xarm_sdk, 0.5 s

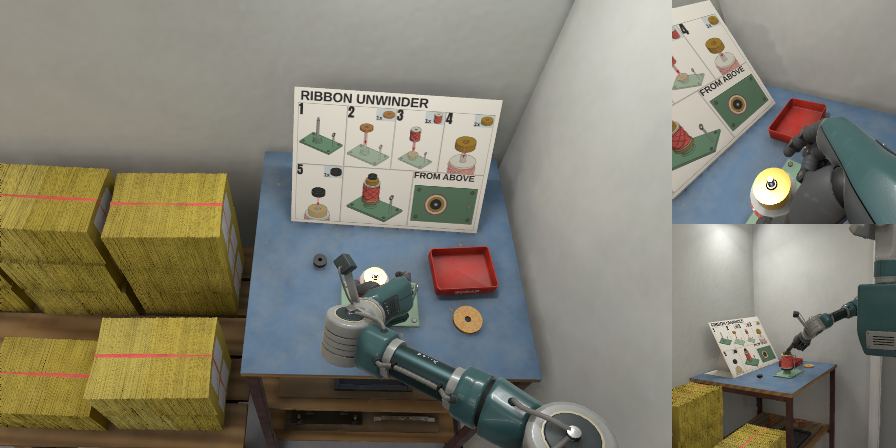R 553 -298 948, 66 17 -74, 25 -97 0, 46, tips 15 6 124, 15 90 126, 6 44 74, -10 40 66, -21 39 60. Base. Camera 86 -192 1821, 56 -2 -83, 1 -100 4
arm.set_servo_cartesian([552.8, -297.7, 948.3, 179.7, -42.6, 14.8])
arm.set_gripper_position(406)
arm.move_thumb(15.2, 5.9, 124.2)
arm.move_index(15.3, 89.8, 125.6)
arm.move_middle(5.9, 43.7, 74.1)
arm.move_ring(-10.0, 40.1, 65.7)
arm.move_little(-21.1, 38.9, 59.7)
base.move(0.0, 0.0, 0.0)

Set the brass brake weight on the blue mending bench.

arm.set_servo_cartesian([559.1, -295.8, 941.0, 179.7, -42.7, 14.7])
arm.set_gripper_position(328)
arm.move_thumb(15.2, 12.6, 124.3)
arm.move_index(15.3, 83.5, 125.6)
arm.move_middle(5.9, 43.7, 74.0)
arm.move_ring(-10.1, 40.0, 65.6)
arm.move_little(-20.7, 39.0, 59.5)
base.move(-0.1, -0.2, 0.0)
